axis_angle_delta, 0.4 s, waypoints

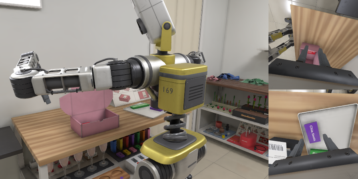R 440 -436 73, 0 1 -100, -21 98 1, 65. L 483 322 211, -2 -26 -97, 100 -8 0, 34. Base. Camera -508 647 505, 72 -65 -24, -67 -74 1

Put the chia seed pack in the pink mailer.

right position: 0.0 0.0 -3.5; rotation: -0.29 0.00 0.96 0.5
left position: 0.0 0.0 0.0
base: 0.0 0.0 0.0
